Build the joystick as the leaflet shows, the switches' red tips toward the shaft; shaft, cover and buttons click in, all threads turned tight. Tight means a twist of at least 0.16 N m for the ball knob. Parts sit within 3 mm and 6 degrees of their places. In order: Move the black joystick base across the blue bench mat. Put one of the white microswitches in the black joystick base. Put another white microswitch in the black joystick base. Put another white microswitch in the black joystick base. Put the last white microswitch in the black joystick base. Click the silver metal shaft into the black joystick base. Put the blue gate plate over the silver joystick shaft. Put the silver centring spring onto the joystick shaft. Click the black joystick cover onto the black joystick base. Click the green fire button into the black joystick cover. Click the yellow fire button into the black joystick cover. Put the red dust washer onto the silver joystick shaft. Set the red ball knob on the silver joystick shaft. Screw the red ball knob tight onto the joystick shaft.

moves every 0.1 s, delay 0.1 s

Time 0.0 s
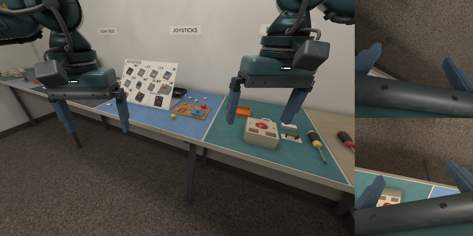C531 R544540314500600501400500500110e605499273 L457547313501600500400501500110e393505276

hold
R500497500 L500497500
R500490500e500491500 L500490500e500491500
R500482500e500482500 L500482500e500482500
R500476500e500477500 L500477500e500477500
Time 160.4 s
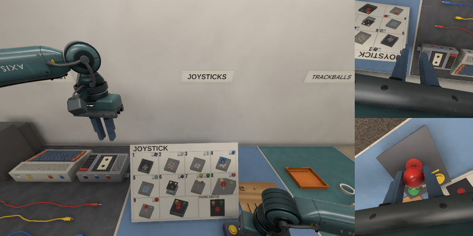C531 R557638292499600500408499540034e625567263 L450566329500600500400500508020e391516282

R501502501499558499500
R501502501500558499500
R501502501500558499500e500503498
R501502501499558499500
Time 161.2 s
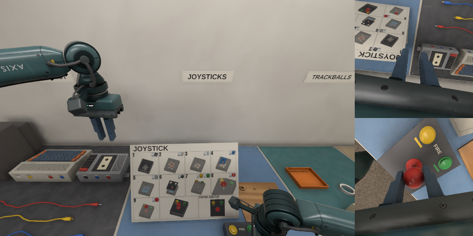C531 R557638292499600501551500586034e625571259 L450566329500600500400500509020e392516282

R502502500499558499500
R502502500499558499500
R502502500499558500500
R502502500500559500500e499505496
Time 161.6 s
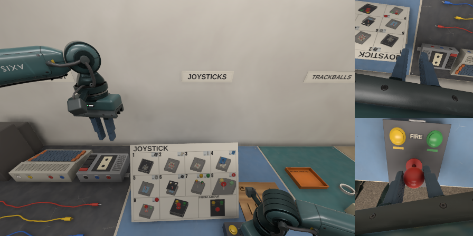C531 R557638292500600501600500508034e624576257 L450566329500600500400500509020e392516282

R501502500500558499500
R501502500499558499500
R501502500499558499500
R501502499499558499500
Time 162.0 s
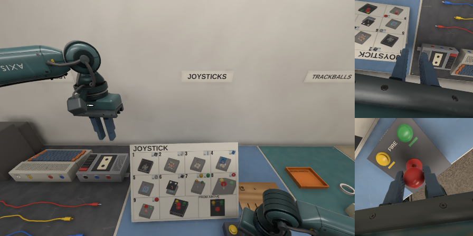C531 R557638292500600501579501438034e623577256 L450566329500600500400500508020e391516282

R501502499499558499500
R500502499499558500500
R500502500499554500500e497507496
R500502500499534500500
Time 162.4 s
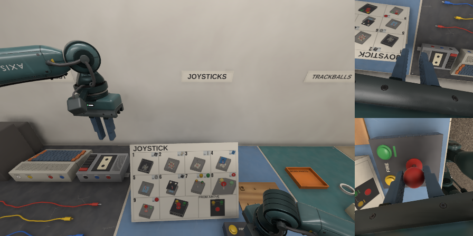C531 R557638292500600501496501400034e622582253 L450566329500600500400500509020e392516282

R500502500499513500500
hold
hold
R500501500499477500510
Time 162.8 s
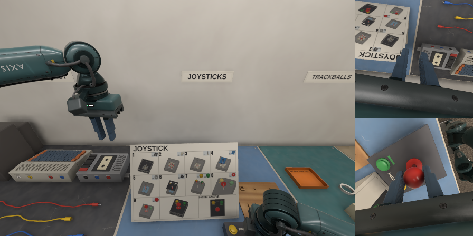C531 R557638292500600501475501403034e622582253 L450566329500600500400500509020e391516282

R500500500499453500508
R500499500500443500500
R500499500500443500500
R500500500500443500500
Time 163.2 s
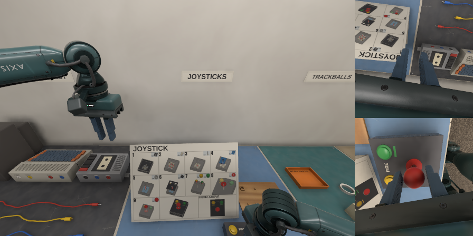C531 R557638291501600501538500408042e623579255 L450566329500600500400500508020e391516282

R500500500500443501500
R500500500501443501500
R500500500501443501500
R500500500501442500500
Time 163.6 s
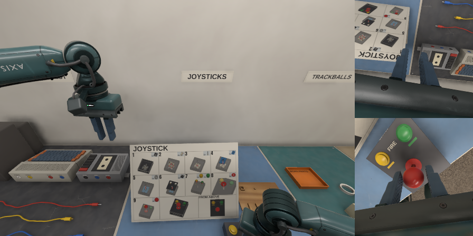C531 R557638291500600501594500466042e624576256 L450566329500600500400500508020e391516282

R501500500500443500500e502490506
R500500500500444500500
R500500500501443501500
R500500499501443501500
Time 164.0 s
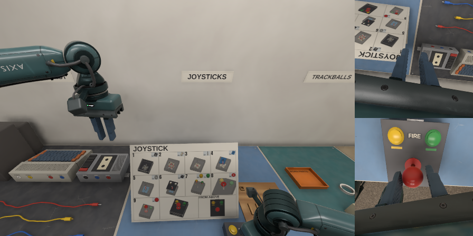C531 R558638292500600501593500538042e624573258 L450566329500600500400500509020e391516282

R500500499500443500500
R500500500500443500500
R500500500500443500500
R500500500501443500500
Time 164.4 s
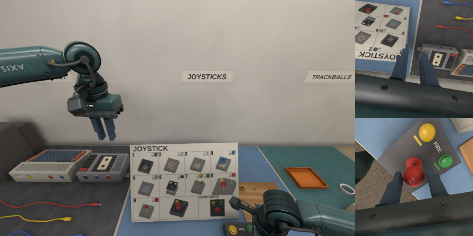C531 R557638291499600500524500597042e625571260 L450566329500600500400500509020e391516282

R500500500501443501500
R500500500500443501500e501492505
R500500500500443500500
R500500500500443500500
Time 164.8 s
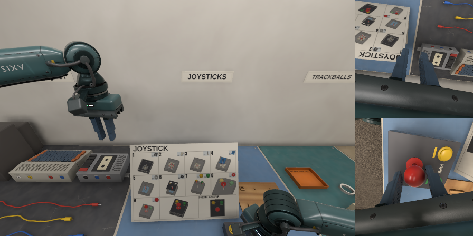C531 R557638291499600500444499583042e625568262 L450566329500600500400500508020e391516282

R500500500500443501500
R500500500501443501500
R500500500501442500500
R500500500501442500500
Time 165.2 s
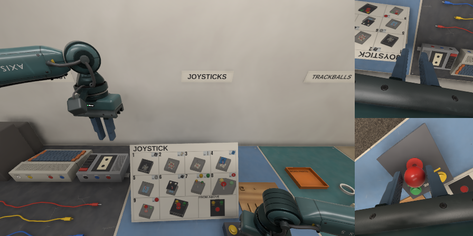C531 R557638291499600500401499514042e625566263 L450566329500600500400500508020e391516282

R500500500500447500500
R500500500500466500500
hold
hold
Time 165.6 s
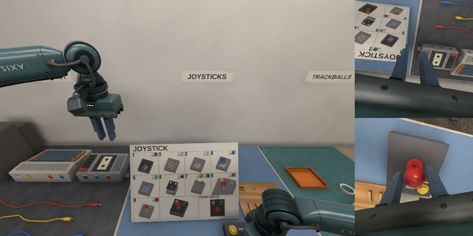C531 R557638291500600500411500454042e625565264 L450566329500600500400500508020e391516282

hold
R500501500500525500485e500499500
R500502499499549500500
R499502500499559500500
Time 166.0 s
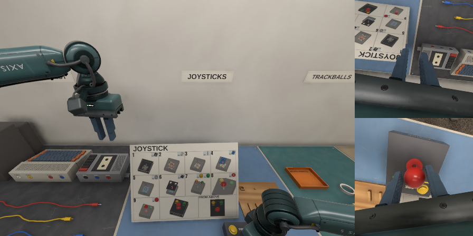C531 R557638291500600500403500476035e625566264 L450566329500600500400500509020e391516282

R500503500499560499500
R500503500499560499500
R500503501499560499493
R500503501499561499500
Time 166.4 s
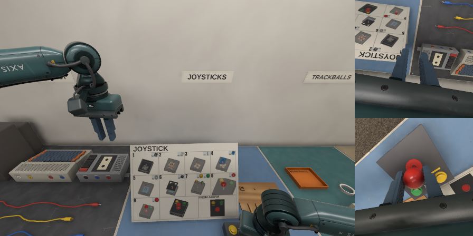C531 R557638291499600500419500559033e625569262 L450566329500600500400500509020e391516282

R500503501500560499500
R501503501499560499500
R501503501499560499500e499505498
R501503501499561499500
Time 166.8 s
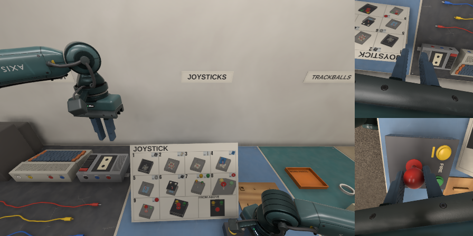C531 R557638292499600500483500599033e625571261 L450566329500600500400500509020e391516282

R501503501499561499500
R501503501499560499500
R501503501499559499500
R501503501499555500500
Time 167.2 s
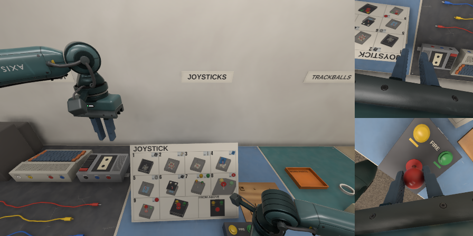C531 R557639292500600501573500568033e624574259 L450566329500600500400500508020e391516282

R501503501499551500504
R501504501499548500500
R501505501499548500500e499505497
R501506501500549500500e499505497
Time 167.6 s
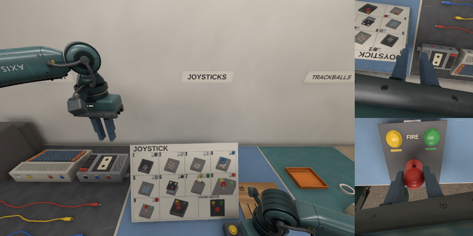C531 R557639292500600500600500501033e624576257 L450566329500600500400500508020e392516282

R501506501500546500500
R501506501499529499500
R500505500499513500500
R500505501
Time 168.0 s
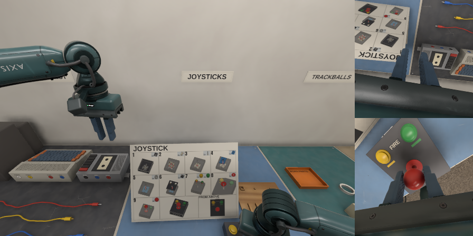C531 R557639292500600500588500453033e623577256 L450566329500600500400500508020e391516282

R500505501500502500500
hold
hold
R500502500
R500501500500501500513
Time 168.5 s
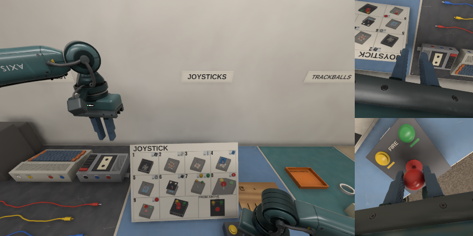C531 R557639292500600500588500452033e623578256 L450566329500600500400500509020e392516282

R500500501
hold
hold
R500498500500500500514
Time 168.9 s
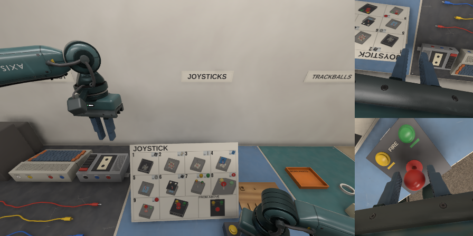C531 R557639292500600500587500451046e623578256 L450566329500600500400500508020e391516282

R500491500
R500481500
R500466500
R501455500
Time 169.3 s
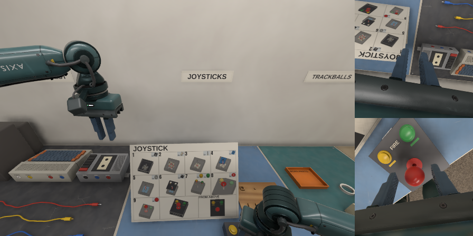C531 R557635292500600500587500451060e624576257 L450566329500600500400500509020e391516282

R501454500
R500460500
R500471500
R500482500
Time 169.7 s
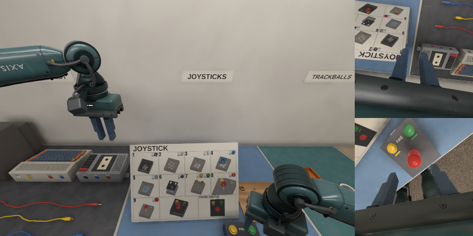C531 R557616292500600500587500451060e625571260 L450566329500600500400500509020e391516282

R500492500
hold
R500500500
hold
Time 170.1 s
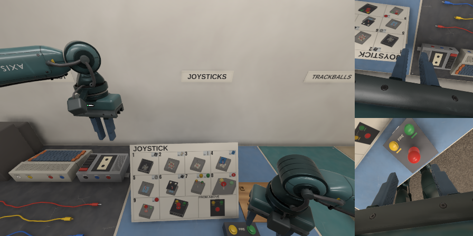C531 R557611292500600500587500451060e625570261 L450566329500600500400500509020e391516282

hold
hold
hold
hold
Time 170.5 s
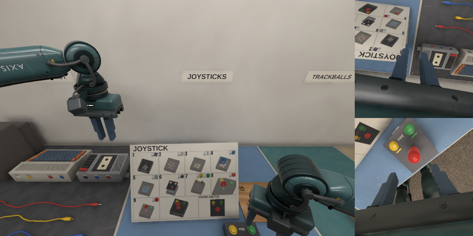C531 R557611292500600500587500451060e625570261 L450566329500600500400500509020e391516282

hold
hold
hold
hold
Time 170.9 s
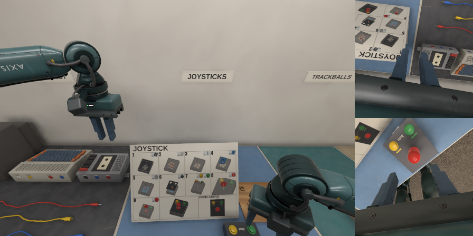C531 R557611292500600500587500451060e625570261 L450566329500600500400500509020e391516282

done
